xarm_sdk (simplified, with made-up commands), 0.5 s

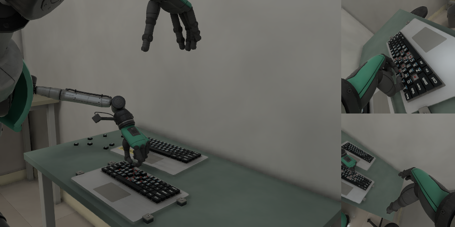R 418 -264 454, 0 0 -100, 100 0 0, 96, tips 15 -12 123, 21 106 124, 4 106 125, -13 107 122, -28 104 102. L 547 23 25, 0 -2 -100, 0 100 -2, 4, tips 17 -31 107, 18 -58 109, 7 -44 70, -10 -40 62, -21 -40 56. Base. Camera -89 -810 500, 67 69 -26, 72 -69 2
right.set_servo_cartesian([418.3, -264.4, 453.9, -179.9, -0.2, 90.1])
right.set_gripper_position(850)
right.move_thumb(14.9, -12.0, 123.1)
right.move_index(21.1, 105.6, 124.2)
right.move_middle(3.9, 106.3, 125.3)
right.move_ring(-12.6, 106.7, 121.6)
right.move_little(-28.1, 104.4, 102.2)
left.set_servo_cartesian([546.6, 23.0, 25.3, -178.8, 0.0, -180.0])
left.set_gripper_position(39)
left.move_thumb(17.2, -31.5, 106.7)
left.move_index(18.2, -58.3, 108.5)
left.move_middle(6.7, -43.6, 70.1)
left.move_ring(-9.6, -40.2, 62.3)
left.move_little(-20.9, -39.5, 56.2)
base.move(0.0, 0.0, 0.0)

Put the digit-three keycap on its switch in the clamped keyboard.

right.set_servo_cartesian([418.4, -264.4, 453.8, -179.9, -0.2, 90.1])
left.set_servo_cartesian([545.8, 22.0, 19.5, -178.6, -0.5, -178.6])
left.set_gripper_position(23)
left.move_thumb(17.2, -32.4, 105.9)
left.move_index(18.1, -56.5, 107.5)
left.move_middle(6.6, -43.5, 70.2)
left.move_ring(-9.7, -40.3, 62.9)
left.move_little(-21.4, -39.5, 56.8)
